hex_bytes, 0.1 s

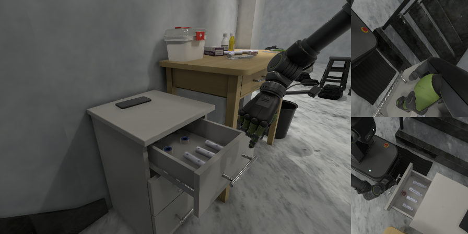R 220 276 447, -9 99 9, -69 0 -72, 29, tips 16 20 114, 17 81 113, 7 50 70, -12 46 63, -26 43 58. Camera 876, -1 41 91, 100 3 0

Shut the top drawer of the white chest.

8548008F67FF75A80AA6F800800800800800800800800800800800800800800800
